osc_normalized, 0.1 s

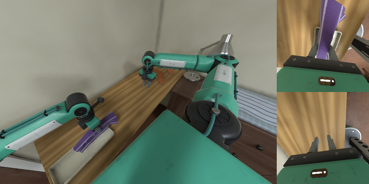R 453 -464 939, 0 -1 -100, -99 -12 0, 31. L 425 -41 904, 0 0 -100, -99 -14 0, 38. Base. Head -43 45. Camera 114 -58 1394, 51 -49 -71, -69 -73 0

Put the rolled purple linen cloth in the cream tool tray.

[0.000, 0.000, 0.000, 0.000, 0.000, 0.000, 0.44, -0.026, 0.136, 0.000, 0.000, 0.000, 0.000, 0.40, 0.000, 0.000, 0.000, 0.000, 0.000]
